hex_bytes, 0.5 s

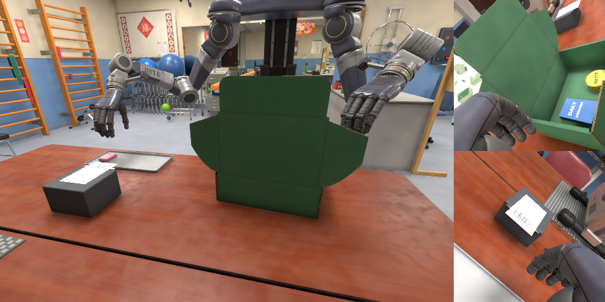R -381 210 730, 1 100 0, -12 0 -99, 80, tips 15 -1 124, 21 94 125, 4 94 125, -13 94 122, -28 95 107. L 312 160 513, -16 98 -8, 88 18 44, 42, tips 15 -18 125, 21 -75 125, 3 -75 125, -13 -76 122, -28 -78 110. Base. Camera 1052, -1 38 93, 100 2 0

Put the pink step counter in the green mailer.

4C575AB418077F38CD2A88008008008008008008008008008008008008008008008027FC8008008008008EA800800800800800800800800800800800800800800800800800800
